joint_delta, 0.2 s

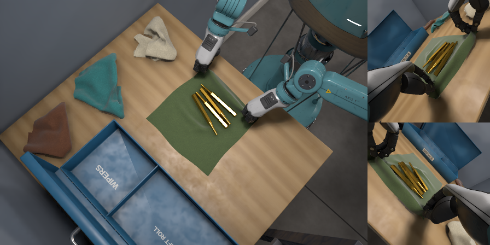R joints 9 21 -20 116 9 -78 22, 439 -199 885, -1 -1 -100, 100 9 -1, 0, tips 14 43 123, 19 55 125, 4 52 124. L joints 60 22 -89 99 24 -67 68, 452 13 882, -1 1 -100, -94 34 2, 0, tips 17 -49 124, 21 -62 124, 3 -49 125. Torso joints 388. Base. Camera 821 64 1773, -21 -20 -96, -70 72 1

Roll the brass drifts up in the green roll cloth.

R519496500487505495496501t505528486i501479490m501492496 L507499505495511501492500t500484493i500509497m501506497 B500500500
